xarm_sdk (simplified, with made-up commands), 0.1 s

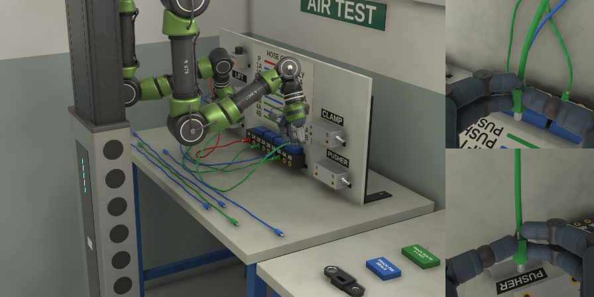R 406 -277 1059, 8 26 -96, 4 96 26, 3, tips 0 -10 127, 12 10 131, -12 11 132. L 417 89 1019, 22 -38 -90, 4 92 -38, 3, tips 0 10 126, 12 -10 131, -12 -12 132. Base. Camera -695 -1898 1776, 44 83 -35, 88 -47 -1
right.set_servo_cartesian([406.3, -276.8, 1058.8, 164.6, 4.0, 176.4])
right.set_gripper_position(22)
right.move_thumb(0.0, -9.9, 126.9)
right.move_index(11.5, 9.5, 131.1)
right.move_middle(-11.5, 11.5, 131.5)
left.set_servo_cartesian([416.9, 89.4, 1018.8, -157.0, 12.6, -177.5])
left.set_gripper_position(23)
left.move_thumb(0.0, 9.9, 126.4)
left.move_index(11.5, -9.5, 130.9)
left.move_middle(-11.5, -11.5, 131.6)
base.move(0.0, 0.0, 0.0)

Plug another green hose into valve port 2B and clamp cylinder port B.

right.set_servo_cartesian([434.8, -278.2, 1053.1, 164.1, 1.9, 181.4])
right.set_gripper_position(0)
right.move_thumb(0.0, 2.1, 118.9)
right.move_index(11.5, -2.5, 123.1)
right.move_middle(-11.5, -1.5, 123.5)
left.set_servo_cartesian([446.9, 79.4, 966.0, -156.0, 5.1, -181.8])
left.set_gripper_position(0)
left.move_thumb(0.0, -4.0, 116.6)
left.move_index(11.5, 4.5, 121.9)
left.move_middle(-11.5, 3.5, 121.6)
base.move(0.1, 0.0, 0.0)
